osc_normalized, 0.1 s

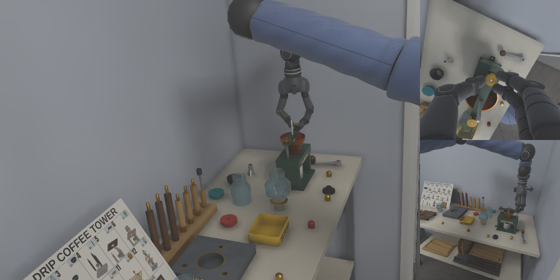R 373 -968 987, -1 0 -100, -100 6 1, 16, tips 0 -20 176, 15 20 178, -15 16 178. Base. Camera 506 687 1620, 11 -92 -37, -99 -6 -13

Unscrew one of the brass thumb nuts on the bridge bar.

[0.000, 0.003, 0.003, 0.011, -0.005, 0.298, 0.99, 0.000, 0.000, 0.000, 0.000, 0.000, 0.000, 0.000, 0.000, 0.000, 0.000, 0.000, 0.000]
